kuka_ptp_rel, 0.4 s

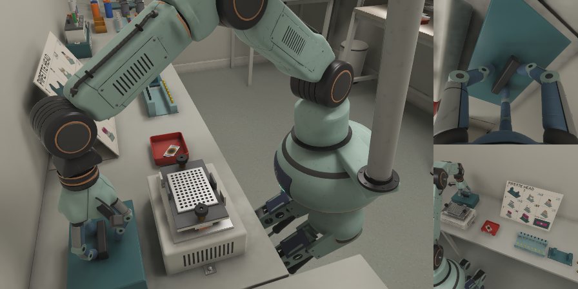R joints -30 36 73 -6 61 23, 504 294 85, 1 0 -100, 99 17 1, 46, tips 0 -31 147, 27 15 147, -27 15 147. Torso joints 192. Base. Camera 343 715 587, -12 -80 -59, -99 15 0

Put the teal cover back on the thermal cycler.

PTP_REL {A1 0.01, A2 0.12, A3 -0.19, A4 0.00, A5 0.06, A6 -0.01}
GRIP(31.1)
SET_thumb({thumb_x 0.0, thumb_y 9.1, thumb_z 0.0})
SET_index({index_x -8.7, index_y -4.7, index_z -0.1})
SET_middle({middle_x 8.2, middle_y -4.5, middle_z 0.0})
